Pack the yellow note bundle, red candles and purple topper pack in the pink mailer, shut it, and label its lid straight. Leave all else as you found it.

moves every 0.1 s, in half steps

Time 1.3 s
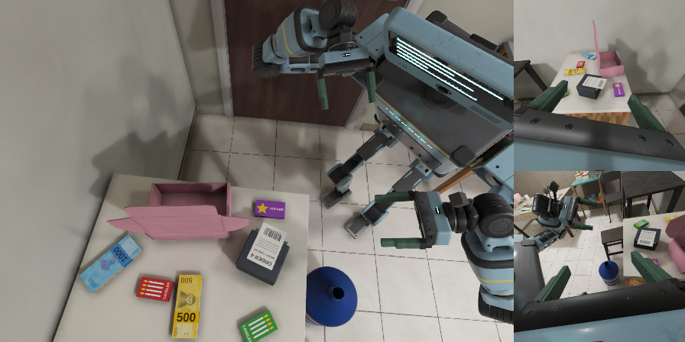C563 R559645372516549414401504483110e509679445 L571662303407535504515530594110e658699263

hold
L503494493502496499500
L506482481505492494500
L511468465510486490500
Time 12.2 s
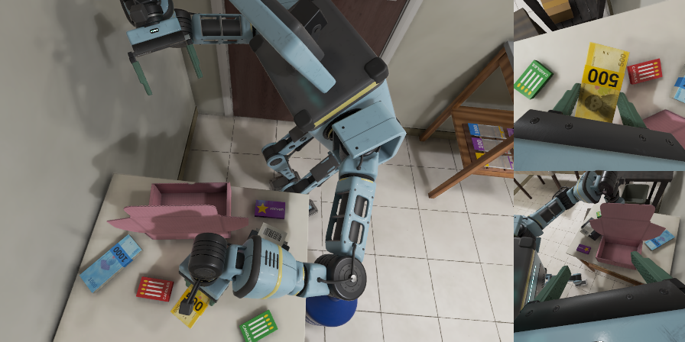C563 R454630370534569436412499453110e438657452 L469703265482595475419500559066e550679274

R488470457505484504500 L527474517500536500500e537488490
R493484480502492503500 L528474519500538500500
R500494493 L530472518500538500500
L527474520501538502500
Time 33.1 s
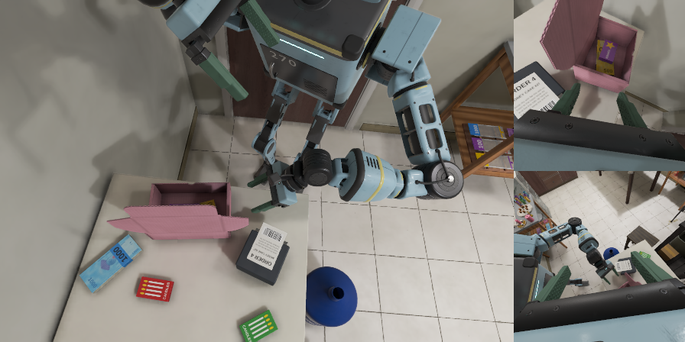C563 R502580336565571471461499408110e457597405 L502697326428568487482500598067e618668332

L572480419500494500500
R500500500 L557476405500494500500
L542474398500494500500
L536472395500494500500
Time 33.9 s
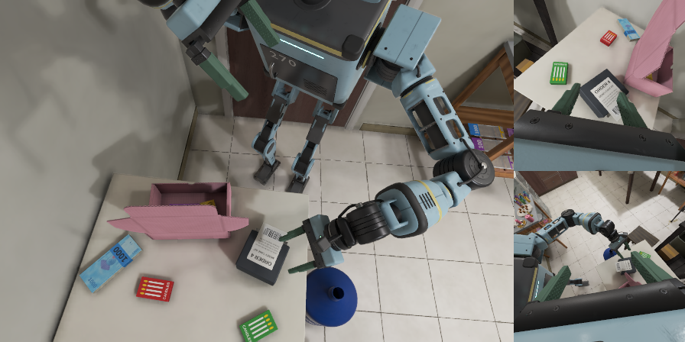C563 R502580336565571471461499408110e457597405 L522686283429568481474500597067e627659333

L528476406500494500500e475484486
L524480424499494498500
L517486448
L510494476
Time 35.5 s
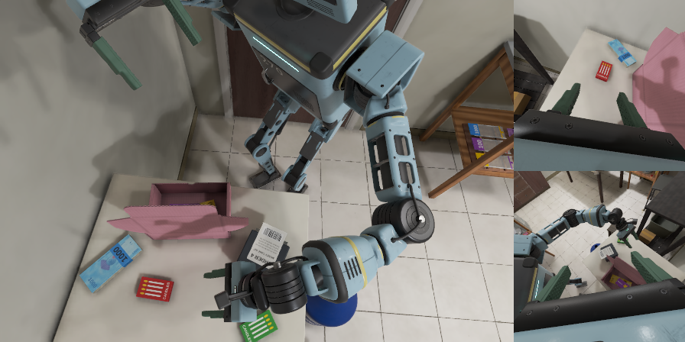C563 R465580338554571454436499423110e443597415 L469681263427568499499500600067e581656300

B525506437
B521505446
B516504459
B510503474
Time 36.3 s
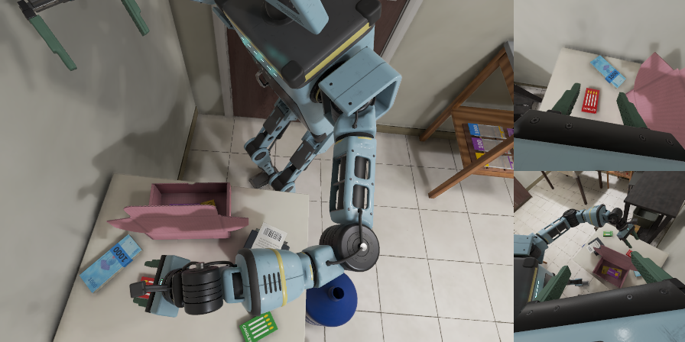C563 R445580344546571446425498434110e434597424 L438681269428568510514500599067e550656286

hold
hold
hold
hold
L500520500500500500508
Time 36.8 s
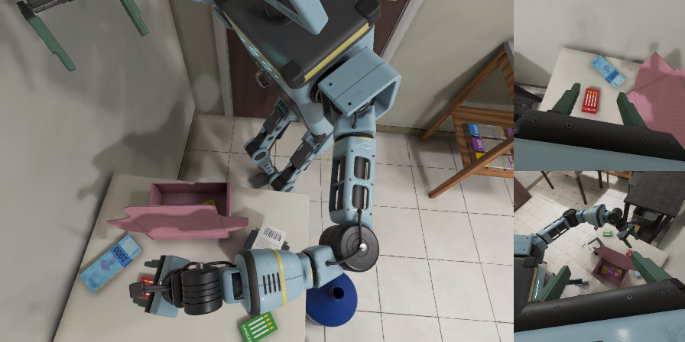C563 R445580343546571446425499434110e434597424 L438681269428569511514500599067e550656286

L502544499
L500570497
L502584496
L502592496500498500500
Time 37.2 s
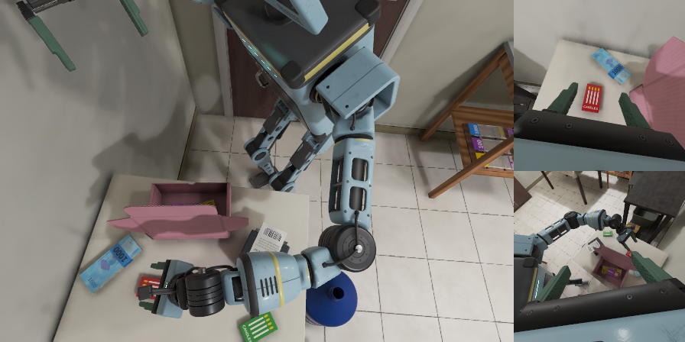C563 R445580343546571446425499434110e434597424 L438695268428569511515500599075e550661287

L502590496
L502572499
L502550499
L502524499
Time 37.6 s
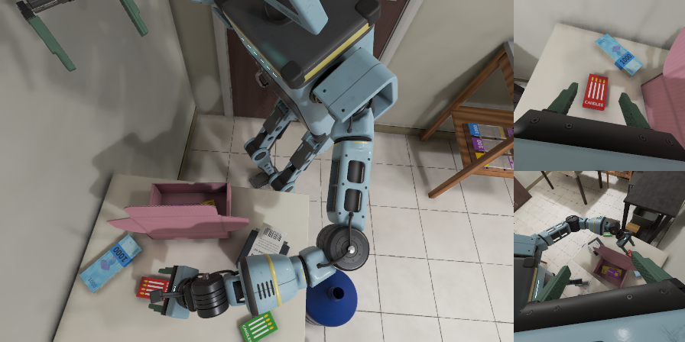C563 R445580343546571446425499434110e434597424 L439710268428569510514500599075e550668289

L500508500
hold
hold
L490514503500500500497
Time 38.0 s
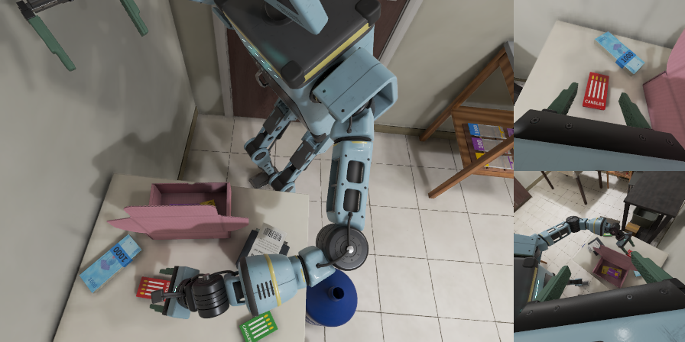C563 R445580343546571446425499434110e434597424 L439712268428569510514500599075e550668289

L478528504501500502496
L467542506
L466548505500500500497
L475546506
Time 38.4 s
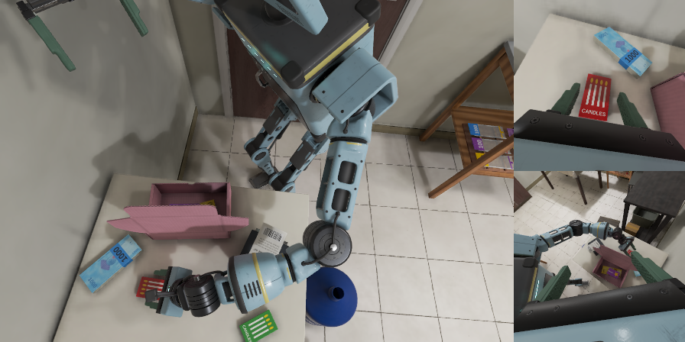C563 R445580343546571446425499434110e434597424 L432721269428568511514499599068e543672292

L487536502498498501497
L494530499
L497526500
L500516500
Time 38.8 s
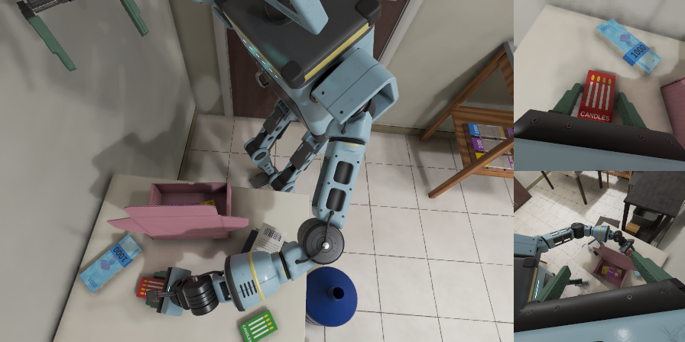C563 R445580343546571446425499434110e434597424 L431727269427568510513500599065e540676294

hold
hold
L500500500500500500497
L500500500500500500496
hold
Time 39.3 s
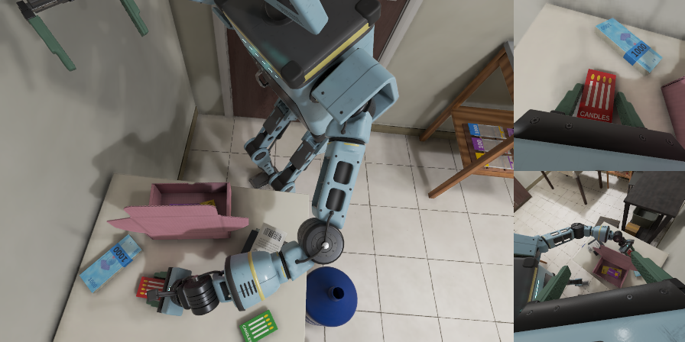C563 R445580343546571446425499434110e434597424 L431727269427568510513500599061e540676294

L500500500499500498497
hold
L500500500500500500497
L500500500
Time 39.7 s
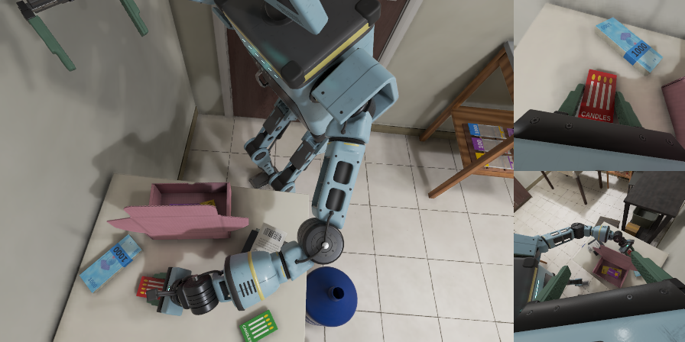C563 R445580343546571446425499434110e434597424 L431727269428568509513500599055e540676294

L500500500500500500497
hold
hold
L500498500
L500488500
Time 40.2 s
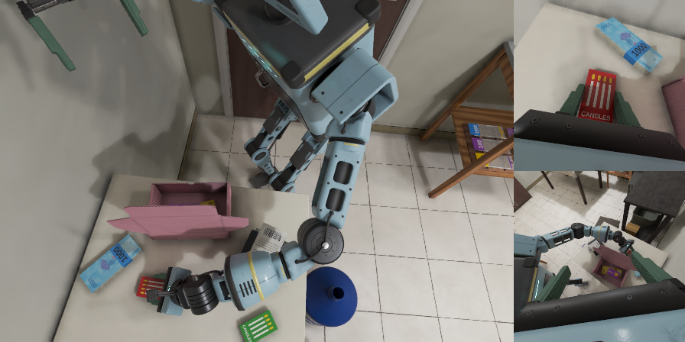C563 R445580343546571446425499434110e434597424 L431727269428568509513500599053e540676294

L500474500
L500458500
L502448499
L500454500
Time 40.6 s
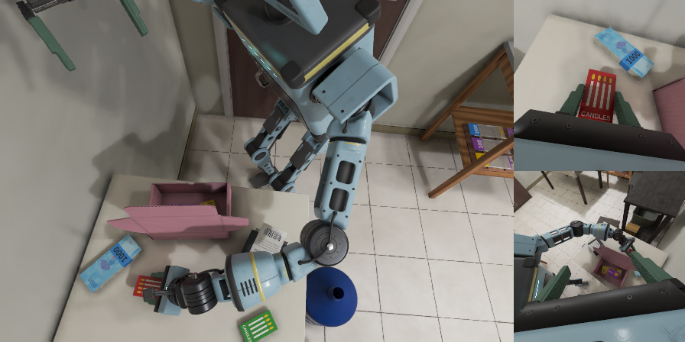C563 R445580343546571446425499434110e434597424 L431719269428568509513501599053e542672292

L500468500
L500484500
hold
hold
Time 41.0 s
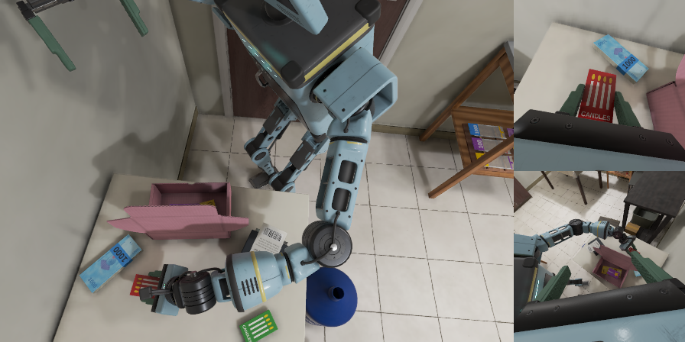C563 R445580343546571446425499434110e434597424 L431715269428568509513501599053e542670291

L499480506501502502500
L500456510
L502428516500502500500
L502412520499504498500
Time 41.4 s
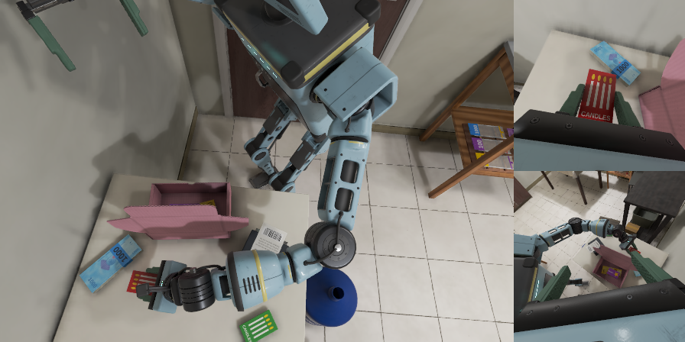C563 R445580343546571446425499434110e434597424 L431706271427568510514500599053e544667290

L502400523
L502398523502504499500e508454487
L502396523
L502396523500504500500
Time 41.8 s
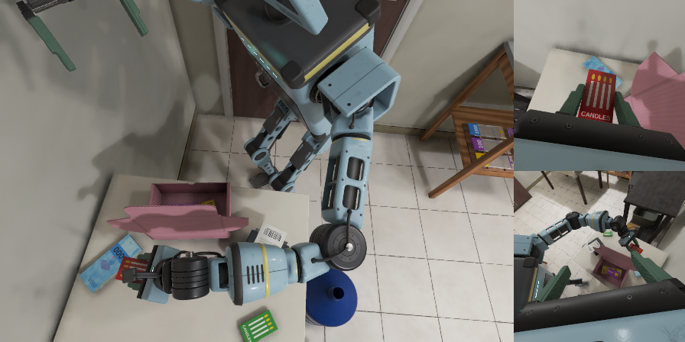C563 R445580343546571446425499434110e434597424 L431684276428568512517500599053e545658287

L503398525
L503398525500504500500
L504396529500504500500
L504400536500504500500
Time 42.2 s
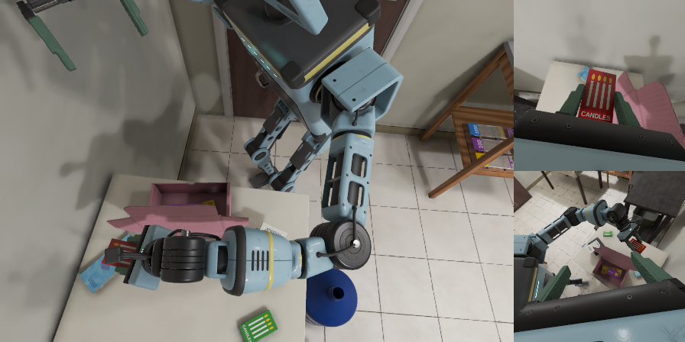C563 R445580343546571446425499434110e434597424 L432662282428568514519500598053e543649286

L505408551500504500500
L508420566500504500500
L512440582500504500500
L515460595500504500500
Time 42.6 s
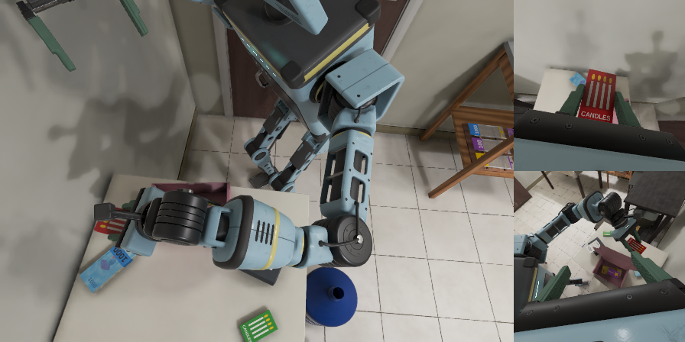C563 R445580343546571446425499434110e434597424 L434644296428568515522500598053e541642286

L514482601500504500500e500486500
L514498605500504500500
L514508605502504499500
L514510605502504499500
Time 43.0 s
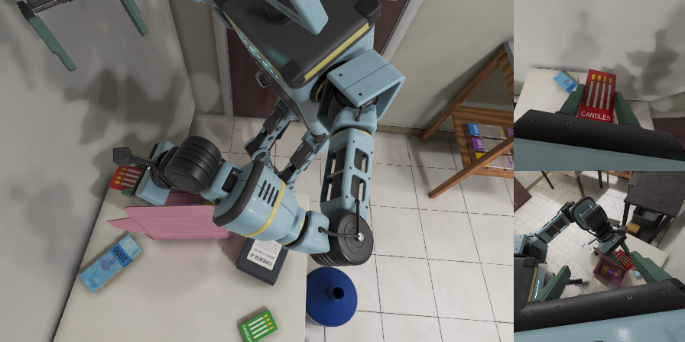C563 R445580343546571446425499434110e434597424 L437642318429568517524500597053e540640286

L507500606500504500500
L500488603500504500500
L489474597500504500500
L480464581500504500500
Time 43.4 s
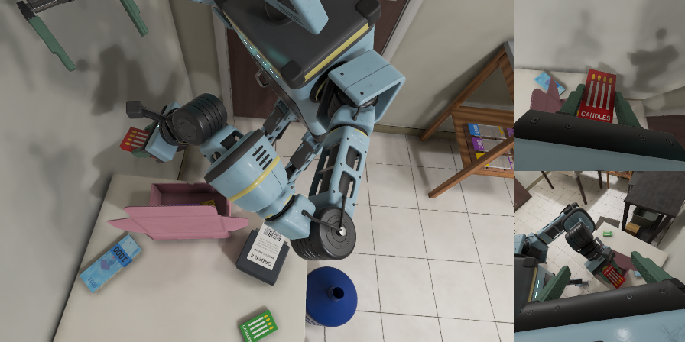C563 R445580343546571446425499434110e434597424 L437640340429568519526500596053e531637289

L479462560
L484470539502502499500e467470516
L490484517e484482509
hold
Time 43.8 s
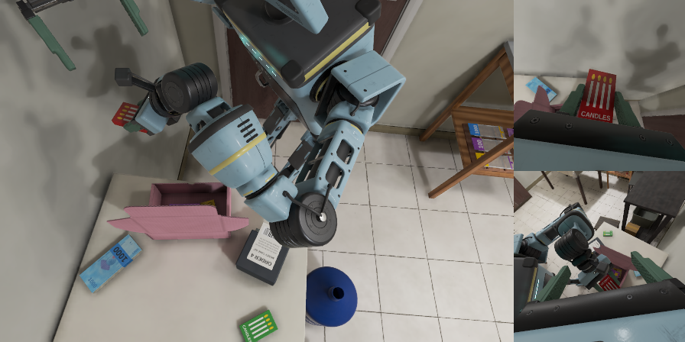C563 R445580344546571446425499434110e434597425 L433634350430568520528500596053e522632293

hold
hold
B500500501
B497503508
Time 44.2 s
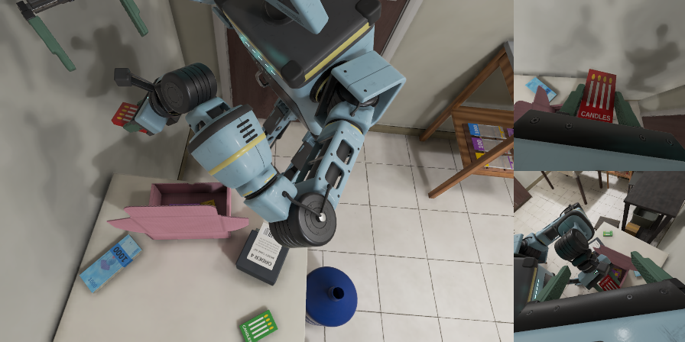C563 R445580343546571446425499434110e434597424 L433634349430568520528500596053e522632293

B491507522
B485512538
B479517552
B475520561
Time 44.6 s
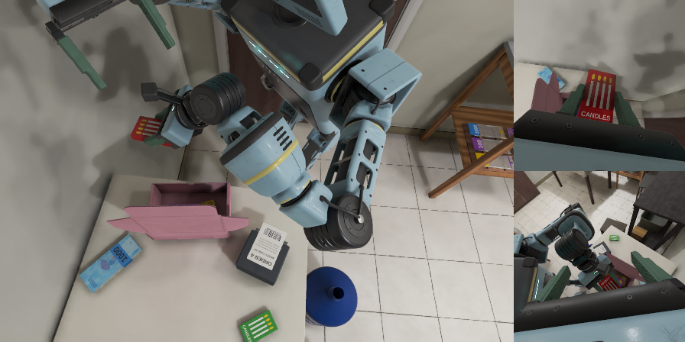C563 R461580334551571451432499426110e443597414 L449634339428568513518500598053e544632291

B472522568
B471522570
B471522569
B474520564
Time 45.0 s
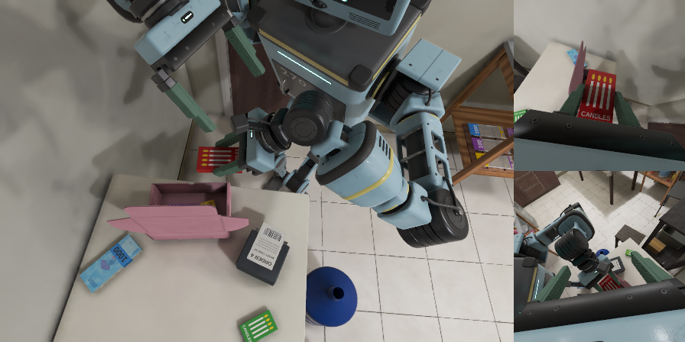C563 R499580320560571463449499414110e464597394 L486634322427568498497500600053e588632296

L500500503 B478517555
B483513543
B489509529
L494502499499500498500 B495504514
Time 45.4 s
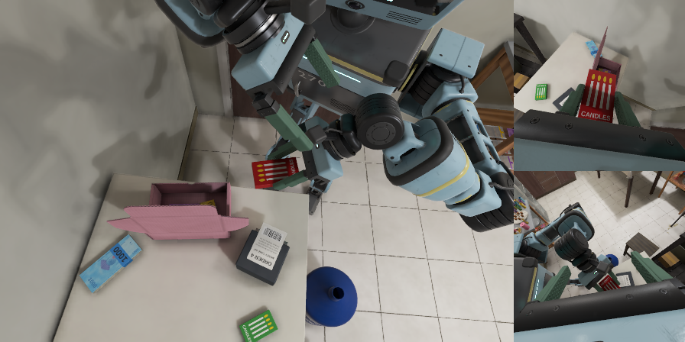C563 R524580316564571472461498408110e479597384 L511634317428568488483500599053e615632304

hold
hold
hold
hold
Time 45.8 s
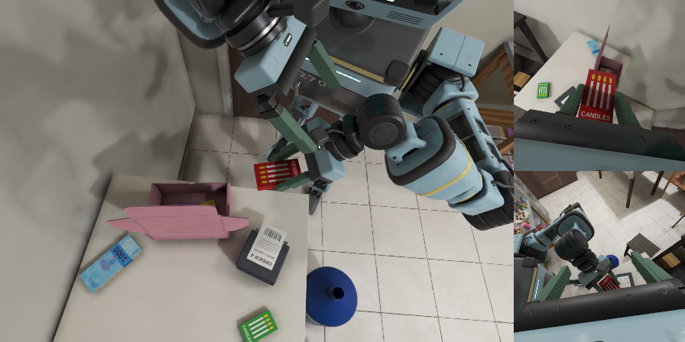C563 R524580316565571472462499408110e479597384 L511634316428569487483500599053e616632304

L503498500
hold
hold
R481500511 L486518505
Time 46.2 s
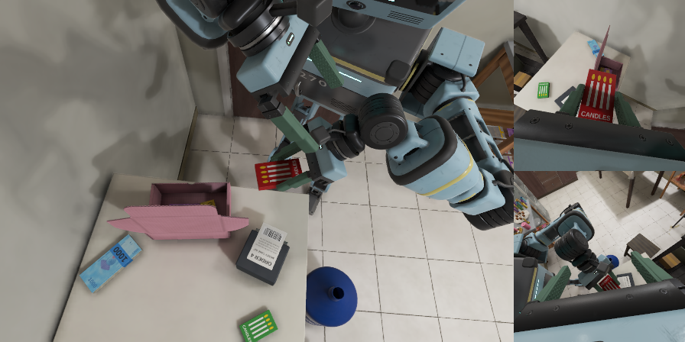C563 R524580316565571472462499408110e479597384 L511634316428568487483500598053e616632304

R462498522 L474538511500498500500
R439498534 L457560519500496500500
R429498539 L445574523500496500500
R439500534 L440582523500496500500
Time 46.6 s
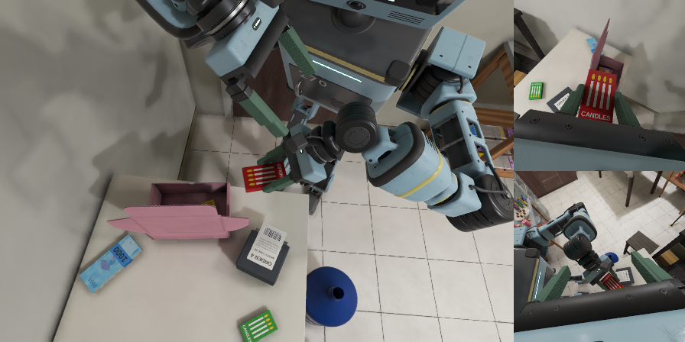C563 R513580322565571472461498408110e469600387 L503646320429569486481500598053e609637304

R457498526 L439586524500496500500
R478498514 L442586525500496500500
L439586524501496502500
L436584521501494502500e444542515
